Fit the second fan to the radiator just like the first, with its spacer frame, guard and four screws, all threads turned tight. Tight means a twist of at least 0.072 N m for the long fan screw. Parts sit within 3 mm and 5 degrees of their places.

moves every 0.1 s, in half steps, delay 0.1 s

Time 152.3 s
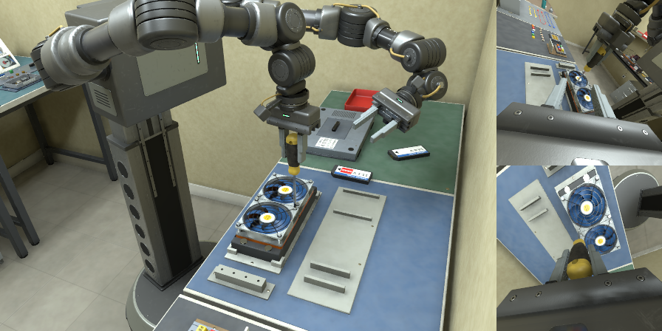C533 R516627453500600499429501571033e462538429 L558621467418527450443472577046e571581552

R501502502502626499500e500500500
R501502502502616499500
R500502500502576499500
R500502500502534499500
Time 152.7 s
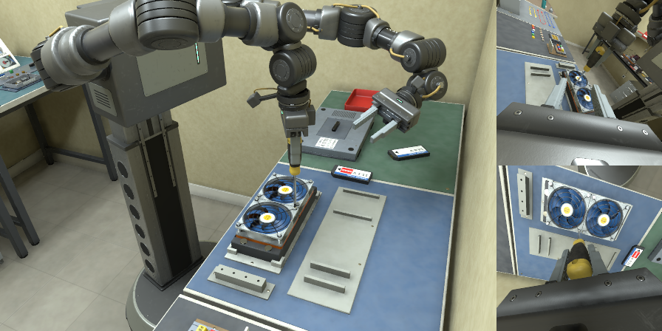C533 R517627453500600499506501600033e462539429 L558621467418527450443472577046e571581552

hold
hold
R499496503
R499492503501494502500
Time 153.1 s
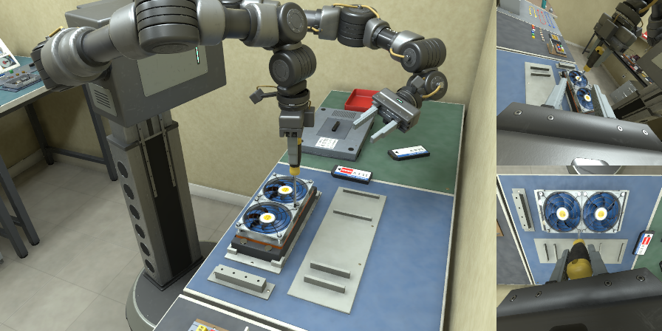C533 R516627453500600500521500598033e462540429 L558621467418527450443472577046e571581552

R501492502501456502500
R500494500502414499500
R498498501502388499500e493470511
R497498499500384500500
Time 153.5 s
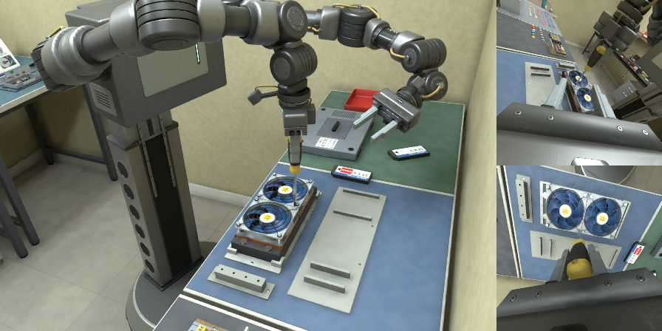C533 R517626453500600500493500600033e462538430 L558622467418527450443472577046e571581552

R497498499498384501500
R500498500500384500500
R500500500500384500500e496472518
R499498498500384500500
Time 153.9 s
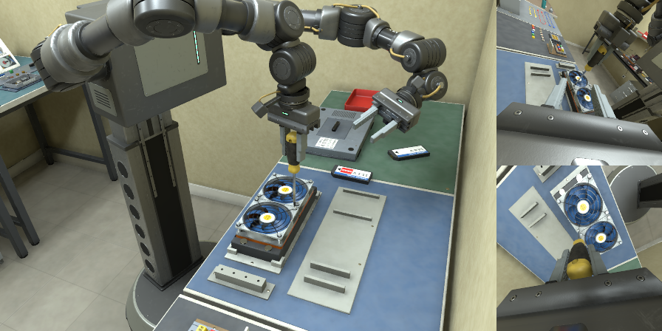C533 R516626453500600500423500564033e461533433 L558621467418527450443472577046e571581552

R497498499500384500500
R499498498500384500500
R499500498500384500500
R500500500500382500500e498490507
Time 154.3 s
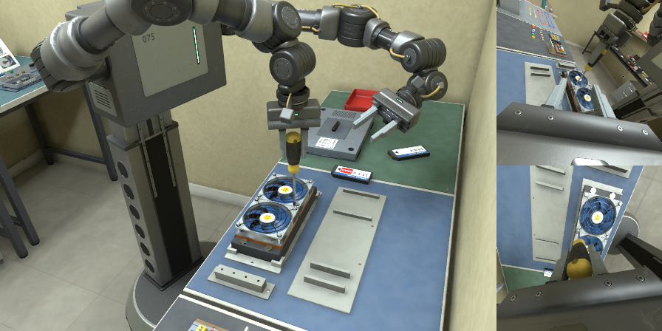C533 R516626453499600500401499490033e461528437 L558621467418527450443472577046e571581552

R500500500500384500500e500498500
R500498500500386500500e499502496
R501498497500384500500e499500498
R500500500500390500500e499504496
